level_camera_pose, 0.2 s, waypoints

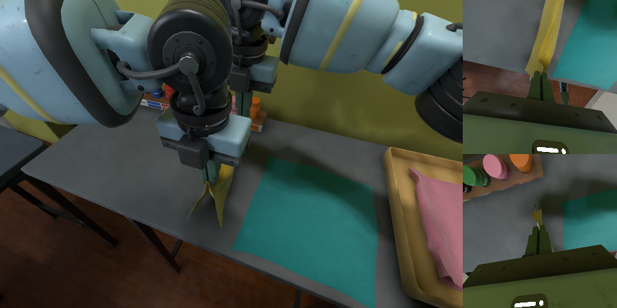R 26 284 368, -1 100 0, 94 0 -35, 2. L -35 284 200, -1 100 0, 94 0 -34, 2. Base. Head -3 49. Camera 416, 0 75 66, 100 0 0
R506571342499600500594500465002 L491571300499600500594500466002 B500500500 E500500

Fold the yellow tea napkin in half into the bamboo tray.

R506571342500600500593500464000 L491571300499600499594501465005 B470436499
